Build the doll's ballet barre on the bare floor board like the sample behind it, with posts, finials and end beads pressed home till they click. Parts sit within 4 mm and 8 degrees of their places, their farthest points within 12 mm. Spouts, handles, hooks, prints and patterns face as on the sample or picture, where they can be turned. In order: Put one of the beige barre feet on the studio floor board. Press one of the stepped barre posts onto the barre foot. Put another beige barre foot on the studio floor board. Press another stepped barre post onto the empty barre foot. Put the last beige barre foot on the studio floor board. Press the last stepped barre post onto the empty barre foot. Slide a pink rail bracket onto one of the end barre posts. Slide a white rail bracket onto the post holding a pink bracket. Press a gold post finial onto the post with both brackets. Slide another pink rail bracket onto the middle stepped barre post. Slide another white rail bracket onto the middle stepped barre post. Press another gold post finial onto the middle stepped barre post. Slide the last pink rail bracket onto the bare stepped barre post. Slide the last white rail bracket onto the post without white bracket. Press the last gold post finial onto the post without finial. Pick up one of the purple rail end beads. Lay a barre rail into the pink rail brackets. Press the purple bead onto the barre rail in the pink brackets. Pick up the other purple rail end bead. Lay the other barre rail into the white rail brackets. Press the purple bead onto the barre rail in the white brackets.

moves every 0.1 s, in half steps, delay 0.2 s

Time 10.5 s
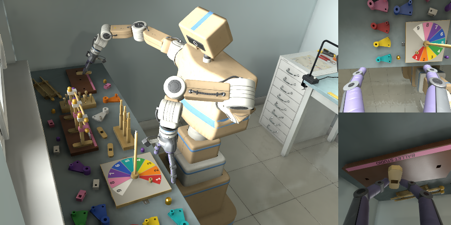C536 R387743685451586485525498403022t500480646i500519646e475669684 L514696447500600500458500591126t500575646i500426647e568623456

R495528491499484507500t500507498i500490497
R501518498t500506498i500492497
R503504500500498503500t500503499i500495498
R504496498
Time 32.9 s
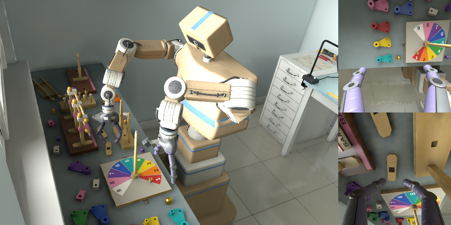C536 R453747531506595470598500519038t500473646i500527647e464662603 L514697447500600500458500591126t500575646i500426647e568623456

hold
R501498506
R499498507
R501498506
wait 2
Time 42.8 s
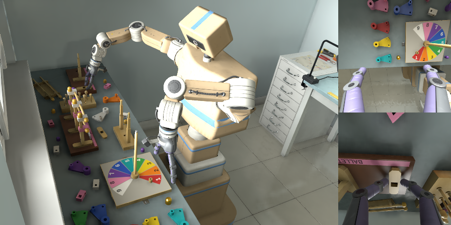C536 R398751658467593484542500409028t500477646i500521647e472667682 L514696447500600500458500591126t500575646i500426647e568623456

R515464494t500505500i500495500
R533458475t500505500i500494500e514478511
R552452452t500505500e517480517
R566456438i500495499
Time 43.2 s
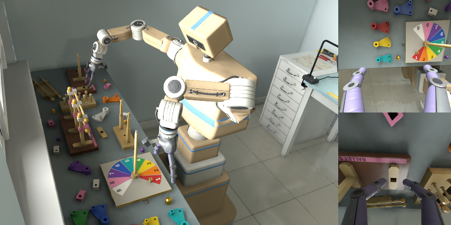C536 R401745657467593484542500409034t500475646i500525647e474666683 L514696447500600500458500591126t500575646i500426647e568623456

R574462428t500509497i500486495
R575470424t500503499i500494498
R576472423500500497500t500500501i500502501
R577474421t500497502
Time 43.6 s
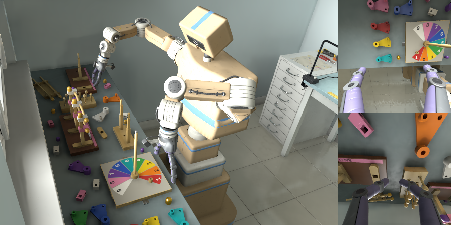C536 R414737643466593485542500409017t500481645i500515645e478663688 L514696447500600500458500591126t500575646i500426647e568623456

R576476423e480474474
R573476423
R576476423
R576476420501500496500e464450437
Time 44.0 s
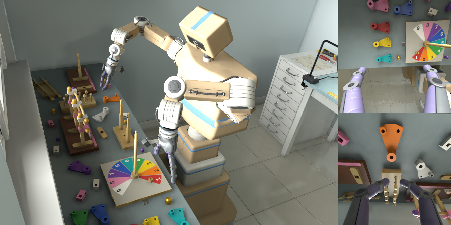C536 R431731625467593485542500409023t500480646i500520647e475658683 L514696447500600500458500591126t500575646i500426647e568623456

R574476421502500494500e467432424
R576474420503500493500e472422408
R576476423503500493500e481426397
R576476423503500493500
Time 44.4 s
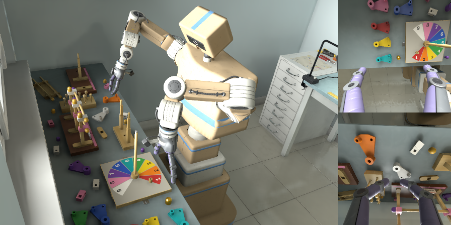C536 R447727608469594486542501409023t500480646i500520647e469645668 L514697447500600500458500591126t500575646i500426647e568623456

R576476423504500495500
R576476423
R574476421
R570476420e524462398
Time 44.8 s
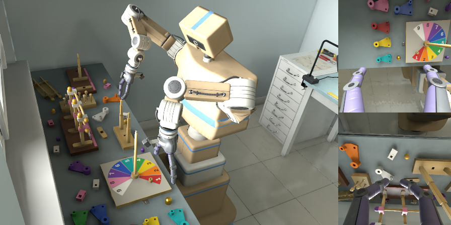C536 R460723594471595489541502409023t500480646i500520647e467635650 L514697447500600500458500591126t500575646i500426647e568623456

R565476417e532466400
R559476411496500502500e536474403
R550476410495498503500e536484411
R532478407495498503500e535494423
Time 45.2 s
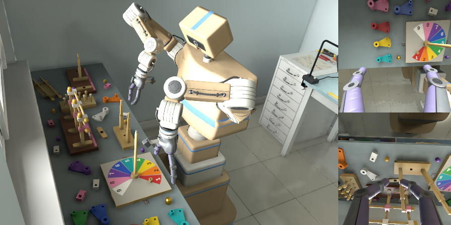C536 R475718575471595489541502409023t500480646i500520647e472626627 L514697447500600500458500591126t500575646i500426647e568623456

R516482405e532502428
R501490403e527512432
R491500413e521520440
R485514439
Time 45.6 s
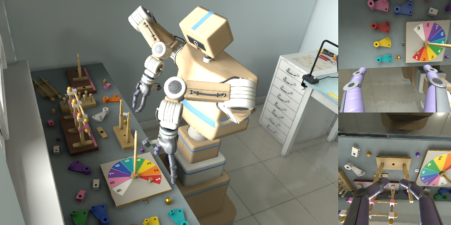C536 R480714552469594487542501409023t500480646i500520647e482624604 L514697447500600500458500591126t500575646i500426647e568623456

R486522470
R492516491
hold
hold
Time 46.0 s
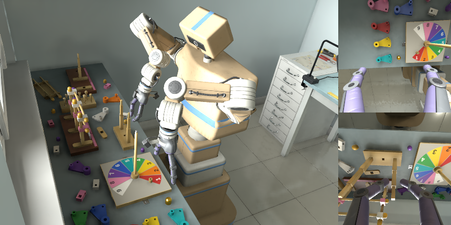C536 R478718542469594487542501409023t500480646i500520647e483628597 L514697447500600500458500591126t500575646i500426647e568623456

hold
hold
hold
R499498507
hold
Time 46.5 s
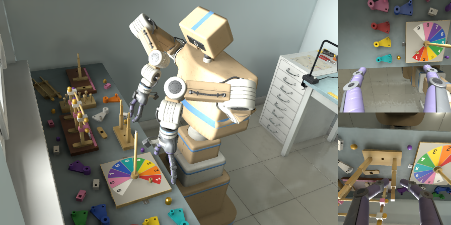C536 R478718542469594486542501409023t500480646i500520647e483628598 L514697447500600500458500591126t500575646i500426647e568623456

hold
hold
R496516502499498502500
R489534501497496500500
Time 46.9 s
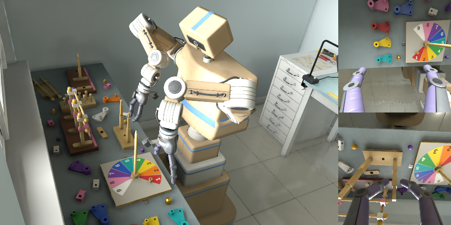C536 R477718543469594486542501409023t500480646i500520647e483628598 L514697447500600500458500591126t500575646i500426647e568623456

R484544500497496500500
R486542499t500506500i500495500
R491532498499498502500
R494520501i500494500
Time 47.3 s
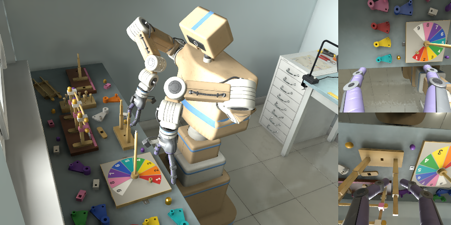C536 R475725542469594485544500410023t500480646i500520647e480632597 L514697447500600500458500591126t500575646i500426647e568623456

R496508502t500506500i500494500
R499500502t500505500i500494500
Rt500505500i500494500
Rt500507497i500489495
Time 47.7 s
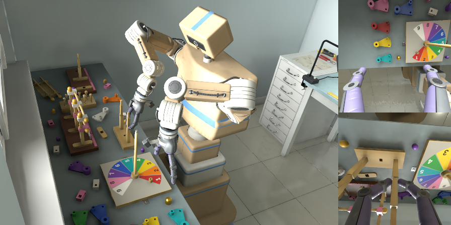C536 R473729542469594484545500410010t500487646i500514647e478636596 L514697447500600500458500591126t500575646i500426647e568623456

Rt500519489i500471483
R500496503t500530480i500457468
R500484503t500533477i500455464
R502468504i500455465
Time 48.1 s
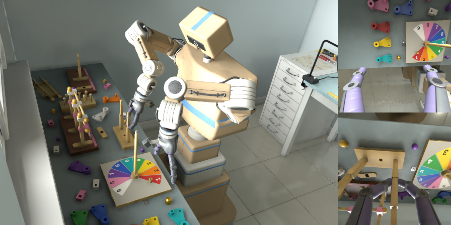C536 R473729542469594484545500410005t500489645i500511646e478636596 L514697447500600500458500591126t500575646i500426647e568623456

R502456507t500532479
R500450516t500531480e508468522
R499456546e497464544
R498464578
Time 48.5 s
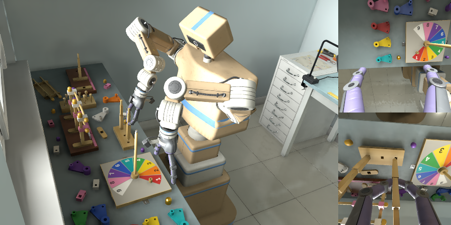C536 R473723543469594484544499410005t500490645i500512646e479633598 L514697447500600500458500591126t500575646i500426647e568623456

R495478601
R490488610501502498500
R480494613
R469496614e476502609
